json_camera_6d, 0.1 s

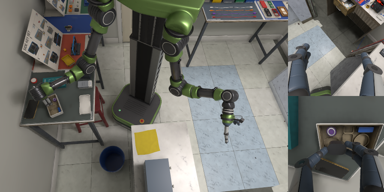R -692 33 1372, -6 46 89, 55 76 -35, 41, tips 0 -28 145, 12 30 147, -12 29 147. L 530 215 1151, 41 76 50, -62 64 -45, 126, tips 0 75 145, 12 -74 147, -12 -74 147. Base. Camera 1332, 6 -46 -89
{"right": {"position": [-0.692, 0.033, 1.372], "rotation": [0.831, -0.467, 0.301, 0.552, 0.755, -0.353], "gripper": 0.041, "thumb": [0.000, -0.028, 0.145], "index": [0.012, 0.030, 0.147], "middle": [-0.012, 0.029, 0.147]}, "left": {"position": [0.530, 0.215, 1.151], "rotation": [0.666, 0.125, -0.736, -0.622, 0.637, -0.455], "gripper": 0.126, "thumb": [0.000, 0.075, 0.145], "index": [0.012, -0.074, 0.147], "middle": [-0.012, -0.074, 0.147]}, "base": [0.000, 0.000, 0.000]}

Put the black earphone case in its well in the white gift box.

{"right": {"position": [-0.694, 0.042, 1.389], "rotation": [0.830, -0.467, 0.304, 0.554, 0.755, -0.352], "gripper": 0.026, "thumb": [0.000, -0.019, 0.143], "index": [0.012, 0.022, 0.145], "middle": [-0.012, 0.023, 0.145]}, "left": {"position": [0.530, 0.215, 1.151], "rotation": [0.665, 0.125, -0.736, -0.622, 0.638, -0.454], "gripper": 0.126, "thumb": [0.000, 0.075, 0.145], "index": [0.012, -0.074, 0.147], "middle": [-0.012, -0.074, 0.147]}, "base": [0.000, 0.000, 0.000]}
